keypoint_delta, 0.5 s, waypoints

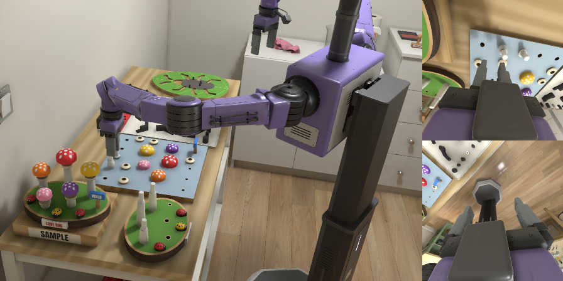R 241 624 1705, 0 100 0, 62 0 79, 94. L -247 870 1329, 0 100 -1, 14 0 99, 27. Camera 983, 4 52 85, 100 -8 0

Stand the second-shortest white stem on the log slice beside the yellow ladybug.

R500500500 L489509529497501501497501501
